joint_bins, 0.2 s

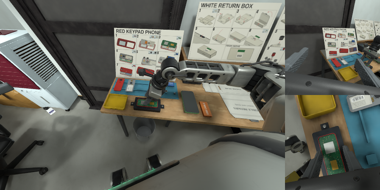R joints 60 57 -74 122 -110 69 2, 394 -144 852, 19 32 -93, 88 -48 1, 48. L joints 7 37 30 117 -74 73 -47, 428 281 1085, 59 -80 -7, -80 -58 -13, 110. Torso joints 378. Base. Camera 113 -25 1247, 61 -21 -77, -33 -95 0

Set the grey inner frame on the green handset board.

130 121 131 125 118 133 157 115 128 128 128 128 128 128 128 255 128 128 128 128
